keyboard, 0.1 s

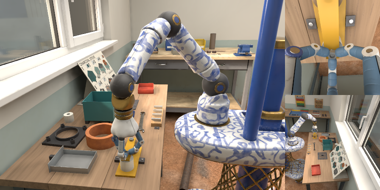R -67 458 621, 0 100 0, 74 0 -67, 13, tips 0 -15 132, 12 7 132, -12 7 132. Base. Camera 523, -1 36 93, 100 2 0

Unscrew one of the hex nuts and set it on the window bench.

> d1 q12 x13
